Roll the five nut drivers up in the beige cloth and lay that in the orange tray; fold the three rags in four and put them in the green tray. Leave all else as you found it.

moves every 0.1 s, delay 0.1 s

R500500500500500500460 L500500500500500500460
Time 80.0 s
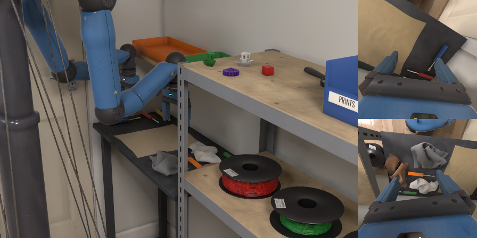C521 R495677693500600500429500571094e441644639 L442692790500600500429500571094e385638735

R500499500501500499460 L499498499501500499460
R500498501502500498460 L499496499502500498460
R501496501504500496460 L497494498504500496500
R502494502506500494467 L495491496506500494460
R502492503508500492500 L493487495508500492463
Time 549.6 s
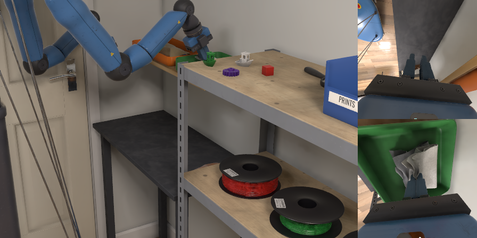C521 R525626718539589523577454544005e446615664 L429650782542590485582470548017e358630736

R497505498499500501500
R497504498499500501500
R498503499
hold
hold
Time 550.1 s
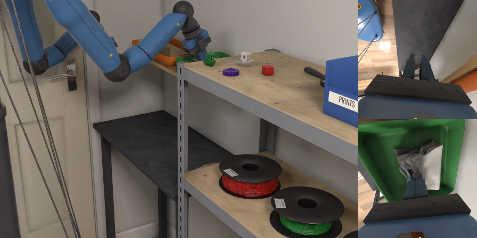C521 R523629717538590522578456545005e445615663 L429650782542590485582470548017e358630736

hold
R499499499500500500527
R497499498
R496500497
R495499497
R495498497
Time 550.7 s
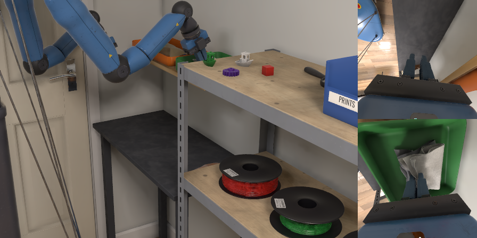C521 R522628716538590522578456545023e444616663 L429650782542590485582470548017e358630736

R495498497
R495498497
R496498498
R497497499
R498496499
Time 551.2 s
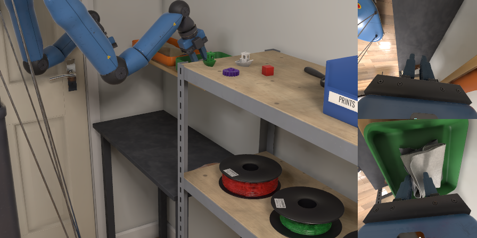C521 R520627715538590522578456545032e443617662 L429650782542590485582470548017e358630736

R499495499
R499493499501500500500
R498487499501500498500
R498481499502500497500
R499474499503500496500
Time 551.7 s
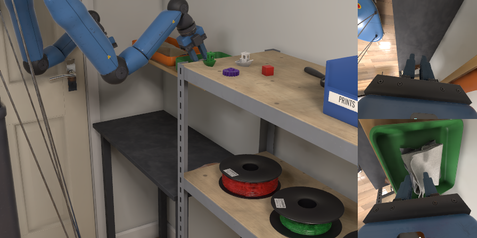C521 R519622714540589523577454545032e443617662 L430650782542590485582470548017e358630736

R501470500503500495500
R502468501503500494500
R502469501504500493500
R501477501503500495500
R501486500502500497500
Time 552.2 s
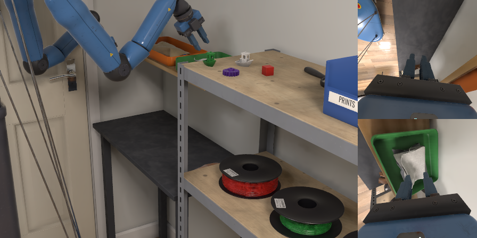C521 R519606715549582529571443541032e446615664 L429650782542590485582470548017e358630736

R500493500
hold
hold
hold
R497499498500500499503
R493499496
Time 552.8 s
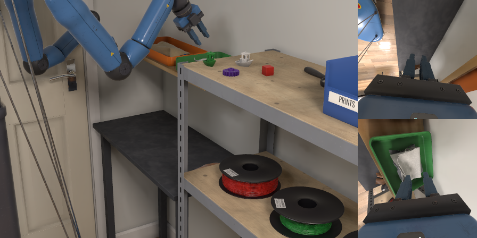C521 R519604715550581530570441540032e446615664 L429650782542590485582470548017e358630736

R487498492500499498500
R482497488500498497500
R476497485500498497500
R471497482500497496500
R471498481499496495500
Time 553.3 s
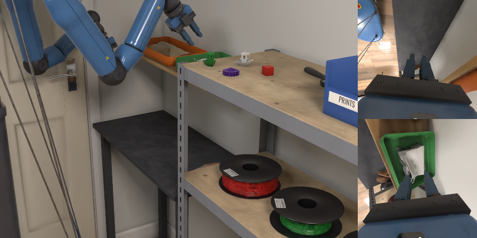C521 R510602709554578531566438542035e438620659 L430650782542590485582470548017e358630736

R472500482498495496500
R476504484496494496500
R481508487495492496500
R485512489493490497500
R489516491491489498500
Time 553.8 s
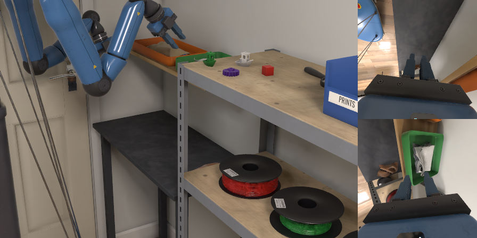C521 R496604700556576534554436554035e427626651 L429650782542590485582470548017e358630736

R491518492490488498500
R491518492490487497500
R492519492490487497500
R492519492490488498500
R493519493490487498500
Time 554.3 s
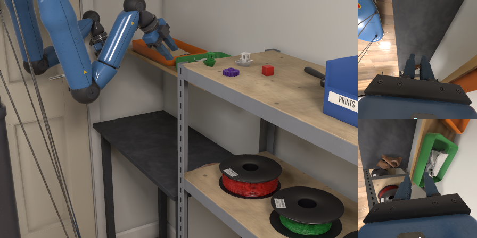C521 R491615695552579532535446576035e419629645 L429650782542590485582470548017e358630736

R495520494490486498500
R497521495491486499500
R499522496492486500500
R500522497492486501500
R501522498492486501500
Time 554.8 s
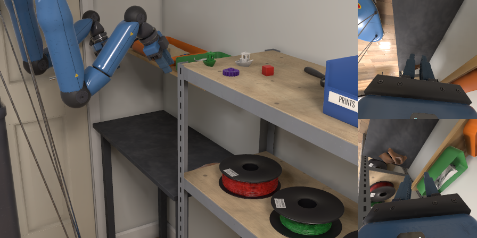C521 R489627692545584531512460591035e414630640 L429650782542590485582470548017e358630736

R502523498493486500500
R502523498493486500500
R501522498492485501500
R501522497492485501500
R501523497493486501500
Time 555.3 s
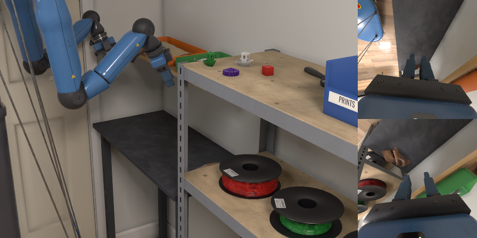C521 R490639691535589529485475596035e412631639 L429650782542590485582470548017e358630736

R501523497493486501500
R502522497492485500500
R502522497492485500500
R502523497492486501500
R502523497493486501500
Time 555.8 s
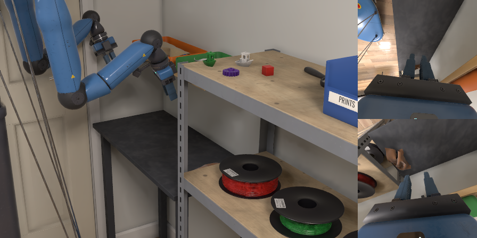C521 R491652690526593525459488590035e413630639 L429650782542590485582470548017e358630736

R502522497493485501500
R501522497492485501500
R502522496492486500500
R502522496493486500500
R501521497493486501500
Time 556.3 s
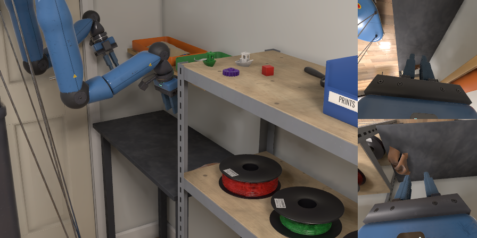C521 R492665688519597517435499576035e415630640 L429650782542590485582470548017e358630736

R502520497493487501500
R502517498494489500500
R501513498495491500500
R500509498497493500500
R500506499498496500500
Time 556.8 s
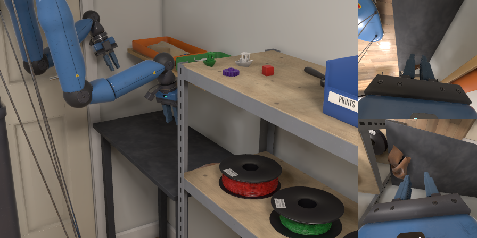C521 R493675687515598510420506560035e417630641 L430650782542590485582470548017e358630736

hold
hold
hold
R500502499 L500502500
R500507499e500507500 L500507500e500507500
R500514500e500516500 L500514500e500516500
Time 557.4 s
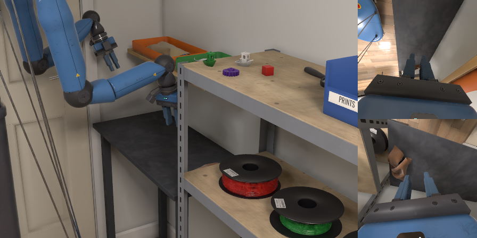C521 R493677686514599509419507558035e417631641 L429651782542590485582470548017e357631736

R500521500e500521500 L500521500e500521500
R500525500e500521500 L500526500e499521499
R500525500e500520500 L500525500e499521498
R500521500e500520500 L500520500e500520500
R500519500e500520500 L500519500e500520500
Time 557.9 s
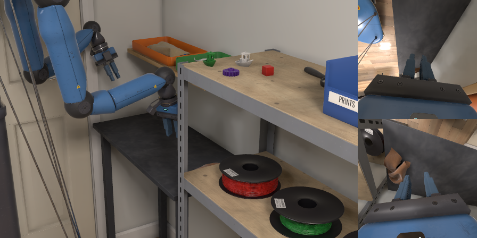C521 R493690686514599509419507558035e416642641 L430664782542590485582470548017e357643735

R500519500e500520500 L500519500e500520500
R500520500e500520500 L500520500e500520500
R500519500e500520500 L500519500e500520500
R500516500e500520500 L500516500e501520501
R500511500e501518500 L500511500e502518502
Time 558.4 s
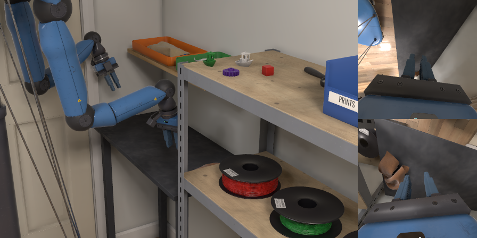C521 R493700686514599509419507558035e417654641 L430675782542590485582470548017e357654735

hold
hold
hold
hold
hold
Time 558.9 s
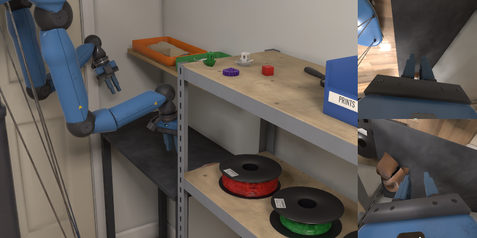C521 R493702686514599509419507558035e417656641 L430676782542590485582469548017e358656736

R502503500499498500500
R505507499498497501500
R509511498497495502500
R512515497497493503500
R514517497496492504500
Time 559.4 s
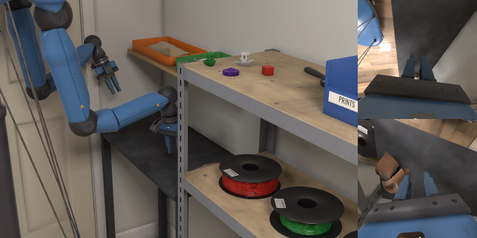C521 R496706686512599506415507552035e421655643 L429676782542590485582470548017e358656736

R516518497495492504500
R516518497495492503500
R514516497496493503500
R510511498497495502500
R506507498498496501500
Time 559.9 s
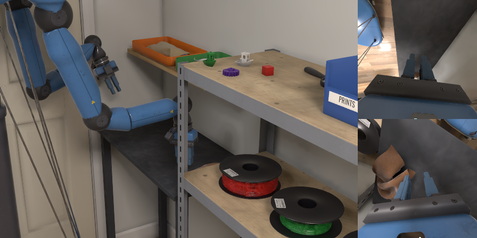C521 R504716684504600499408504539035e432652648 L430676782542590485582470548017e358656736

hold
hold
hold
hold
R500502500
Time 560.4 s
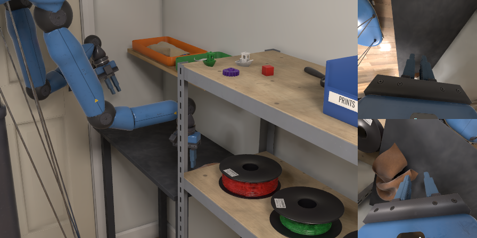C521 R505717684504600498407504536035e432651648 L430676782542590485582470548017e358656736

R500505500
R501508501500500499500
R501509501
R500508500499500499500
R500505500
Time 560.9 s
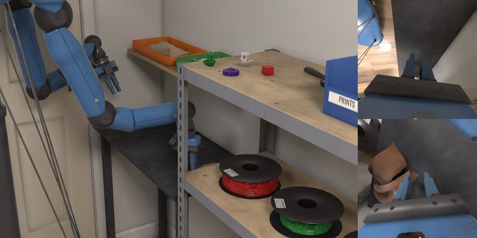C521 R506721684505600498407505536035e433651648 L430676782542590485582470548017e358656736

R500502500500500499500
hold
hold
hold
R500502500
R500504500
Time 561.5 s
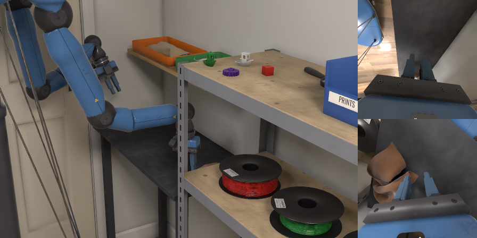C521 R506722684506600498407506536035e433651648 L430676782542590485582470548017e358656736

R500505500
R500505500
R500505500
R500504500
R499504500
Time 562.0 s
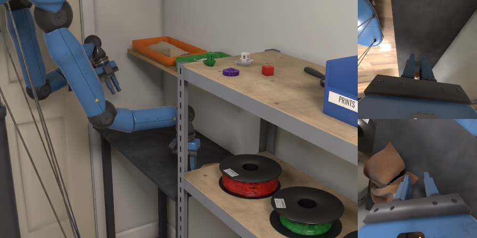C521 R506724684506600498407506536034e433651649 L429676782542590485582470548017e358656736

R500500500
hold
hold
hold
hold
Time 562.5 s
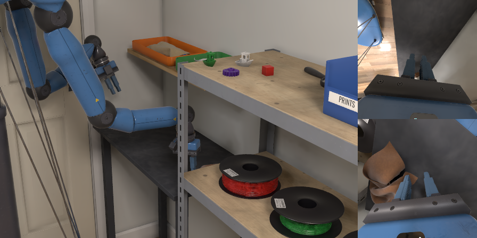C521 R506725684506600498407506536035e433651649 L430677782542590485582470548017e358656736

hold
hold
R500501500
hold
R500501500
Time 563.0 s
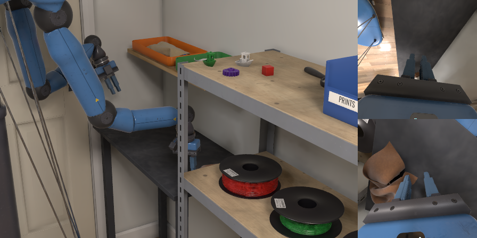C521 R506725684506600498407506536035e433651649 L430676782542590485582470548017e358656736

hold
R500501500
R500501500
R500501500
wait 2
R500501500500500500497
hold
R501500499
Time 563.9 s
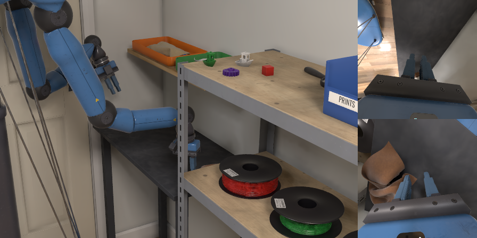C521 R506726684506600498407506536034e433651649 L430676782542590485582470548017e358656736

hold
R501500499
R502500499500500500497
hold
R501499500500500499497
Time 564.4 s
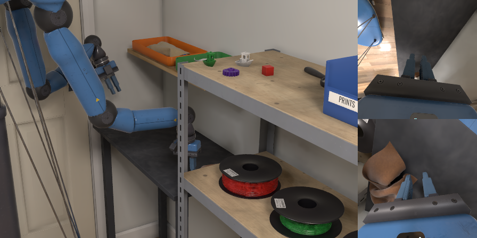C521 R506726684506600498407506536028e434651649 L430676782542590485582470548017e358656736

R501499499
R501500499500500499497
hold
R501500500500500500497
R502500499
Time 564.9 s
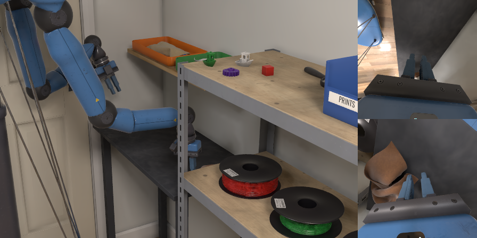C521 R507726683507600498407508536019e434651649 L430676782542590485582470548017e358656736

R502500499499500499497
hold
R501500500500500499497
R501499499
R501499499499500499497
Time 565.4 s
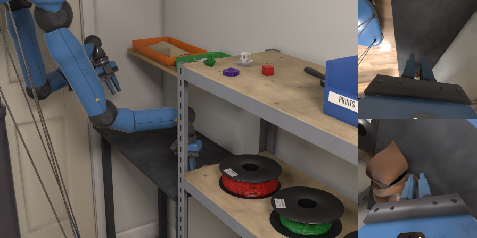C521 R508726683508600497407509536013e434651649 L430676782542590485582470548017e358656736

R501500499499500498500
R501500500500500498497
R501500500
R502500500499500499497
R502501499499500498500
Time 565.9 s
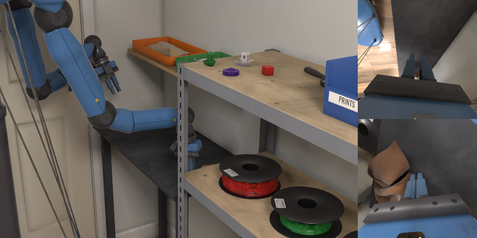C521 R509726683511599496408512536000e433651649 L430676782542590485582470548017e358656736

R501502499
R501502499499500499500
hold
R501502499500500499500
hold
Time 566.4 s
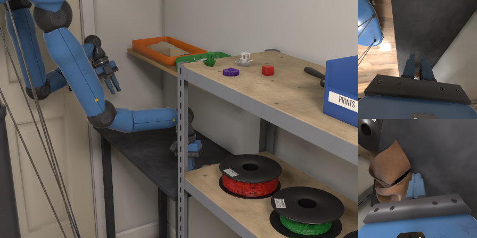C521 R509726683513599495408514536000e433651649 L429676782542590485582469548017e358656736

hold
hold
R501497499
R501493499499501501500
R500494500
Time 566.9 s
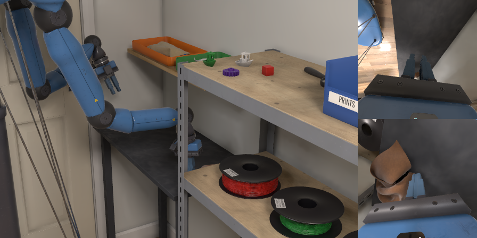C521 R509725682513599494408514537000e433651649 L430677782542590485582470548017e358656736

R500497500500500500500
hold
R500500500
R499499501500500500534
R497495501501500502500
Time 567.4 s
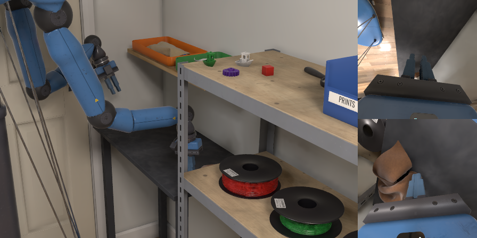C521 R509724683513599494408514537000e432651649 L430676782542590485582470548017e358656736

R494492502502500504500
R492493503501500503500
R492496503501500502500
R495498502
hold
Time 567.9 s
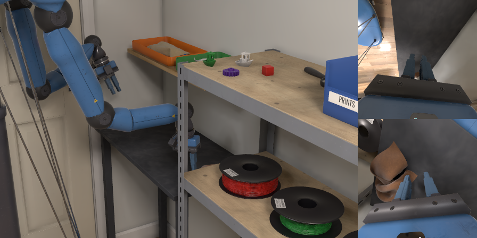C521 R506721684508600497408509537034e431652648 L430676782542590485582470548017e358656736

hold
hold
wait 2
R501502499
R502504499
R503504499
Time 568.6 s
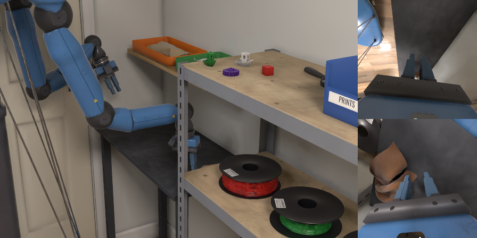C521 R506722684508600497408509537034e432651648 L429676782542590485582470548017e358656736

R504504499
R504504499499500499500
R503504500
R501504500500500500500
R500504500
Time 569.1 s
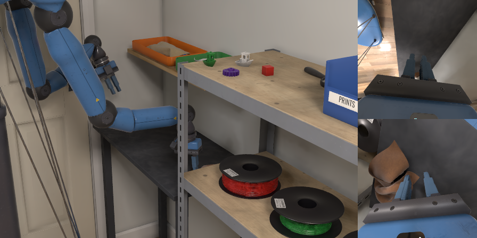C521 R508724683509600496408509537034e434651649 L430676782542590485582470548017e358656736

R500504500
R499503500
R499503500
hold
hold
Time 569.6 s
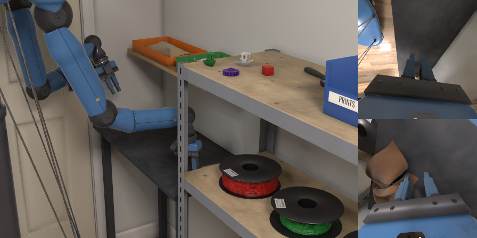C521 R508726683509600496408509537034e434651649 L429676782542590485582469548017e358656736

hold
R500502500
hold
R500503499
hold
R500502500
hold
R500503500
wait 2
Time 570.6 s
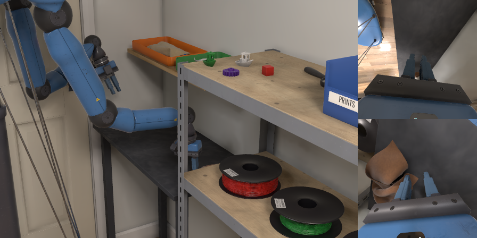C521 R508726683508600496408509537034e434651649 L429676782542590485582469548017e358656736

R500502500
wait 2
R500502500500500500497
R501502499500500499500
hold
R502502499
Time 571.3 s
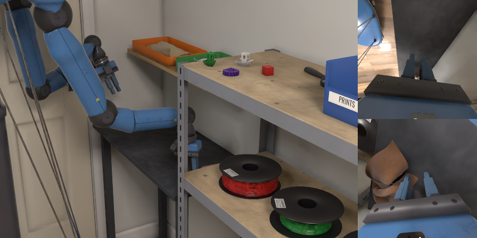C521 R508726683509600497408509537034e434651649 L429676782542590485582469548017e358656736

R502502499500500499497
R503502499
R502502499499500499497
R503502499499500498500
R502502499500500498497
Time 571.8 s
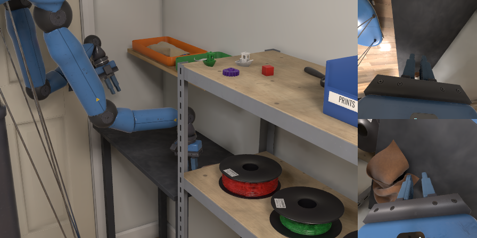C521 R508726683510599496408510537026e434651649 L429676782542590485582469548017e358656736

R503502499
R503502498499500499497
R503502498499500498500
R503502499499500498497
R503502499499500498500
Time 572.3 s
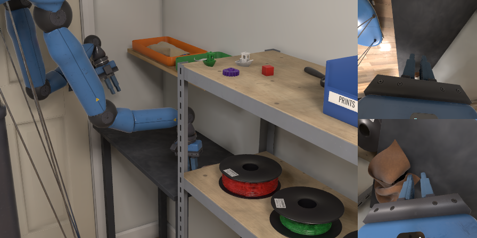C521 R509726683512599495408513537018e433651649 L429676782542590485582469548017e358656736

R503502499499500498497
R504502499499500498500
R503502499499500498497
R503502499499500497500
R503502499499500497497
